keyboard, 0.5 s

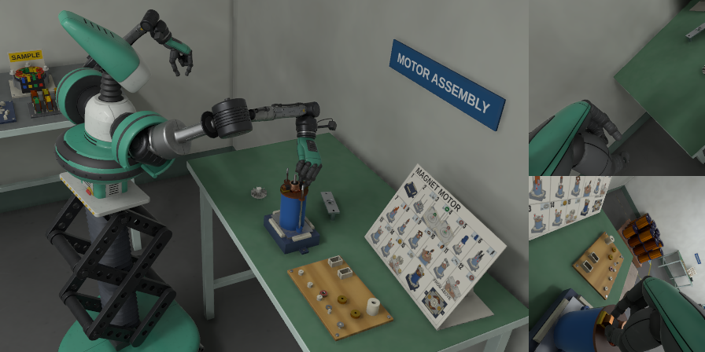R 154 959 1459, -30 94 -13, 40 1 -92, 3, tips 15 34 124, 16 58 126, 7 45 63, -10 43 55, -22 42 51. L -277 823 1970, -1 100 0, -97 -1 -26, 8, tips 15 -31 124, 15 -63 126, 7 -44 74, -10 -40 66, -22 -39 59. Base. Camera 1161, 2 54 84, 100 -3 0

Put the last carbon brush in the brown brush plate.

R> z9 thumb 0 -7 0 index -1 8 0 middle 0 -1 4 ring 0 -2 4 little -1 0 3 L> x1
